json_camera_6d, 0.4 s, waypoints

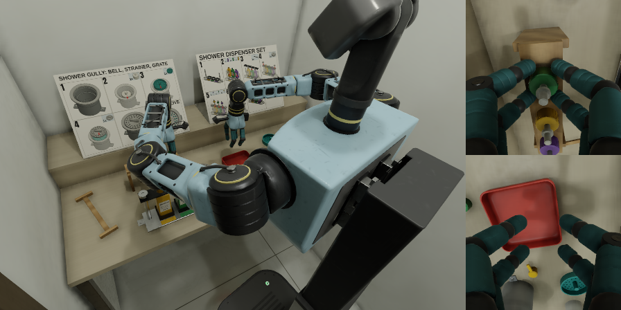R 4 -61 1044, -6 75 66, -34 -64 69, 31, tips 18 -24 131, 19 24 131, -19 24 131, -19 -24 131. L -255 -7 981, -6 75 66, 41 63 -67, 14, tips 19 15 131, 19 -15 131, -19 -16 131, -19 16 131. Base. Camera 778, 6 -75 -66
{"right": {"position": [0.004, -0.061, 1.044], "rotation": [-0.940, 0.184, -0.288, -0.337, -0.640, 0.691], "gripper": 0.031, "thumb": [0.018, -0.024, 0.131], "index": [0.019, 0.024, 0.131], "middle": [-0.019, 0.024, 0.131], "ring": [-0.019, -0.024, 0.131]}, "left": {"position": [-0.255, -0.007, 0.981], "rotation": [0.912, -0.229, 0.341, 0.406, 0.625, -0.666], "gripper": 0.014, "thumb": [0.019, 0.015, 0.131], "index": [0.019, -0.015, 0.131], "middle": [-0.019, -0.016, 0.131], "ring": [-0.019, 0.016, 0.131]}, "base": [0.000, 0.000, 0.000]}

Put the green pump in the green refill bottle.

{"right": {"position": [0.003, -0.062, 1.045], "rotation": [-0.942, 0.180, -0.282, -0.330, -0.641, 0.693], "gripper": 0.030, "thumb": [0.018, -0.024, 0.131], "index": [0.019, 0.024, 0.131], "middle": [-0.019, 0.023, 0.131], "ring": [-0.019, -0.024, 0.131]}, "left": {"position": [-0.254, -0.028, 0.963], "rotation": [0.913, -0.228, 0.339, 0.404, 0.625, -0.668], "gripper": 0.006, "thumb": [0.019, 0.010, 0.130], "index": [0.019, -0.010, 0.130], "middle": [-0.019, -0.009, 0.130], "ring": [-0.019, 0.010, 0.130]}, "base": [0.000, 0.000, 0.000]}
